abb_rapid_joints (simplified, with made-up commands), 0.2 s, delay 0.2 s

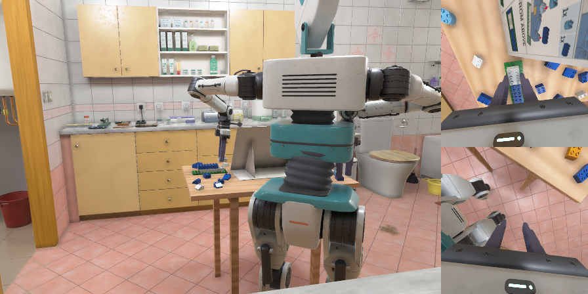R joints 78 33 -104 134 -112 83 48, 259 -100 105, 0 0 -100, 83 -55 0, 46. L joints 92 71 -118 78 91 -69 -45, 426 542 79, -6 9 -99, -80 -60 0, 30. Torso joints 385. Base. Camera -1100 -186 475, 88 42 -19, 43 -90 -1
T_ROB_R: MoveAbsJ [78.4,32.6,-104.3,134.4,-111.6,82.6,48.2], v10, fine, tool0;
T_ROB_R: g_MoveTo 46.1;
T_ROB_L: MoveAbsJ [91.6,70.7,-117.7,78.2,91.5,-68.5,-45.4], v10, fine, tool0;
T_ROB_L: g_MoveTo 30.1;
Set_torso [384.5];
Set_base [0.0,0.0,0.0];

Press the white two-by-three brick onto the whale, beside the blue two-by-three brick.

T_ROB_R: MoveAbsJ [78.4,32.6,-104.2,134.4,-111.5,82.6,48.1], v10, fine, tool0;
T_ROB_L: MoveAbsJ [90.5,70.2,-117.7,77.5,91.6,-67.6,-45.6], v30, fine, tool0;
T_ROB_L: g_MoveTo 0.0;
Set_base [0.1,0.0,0.0];
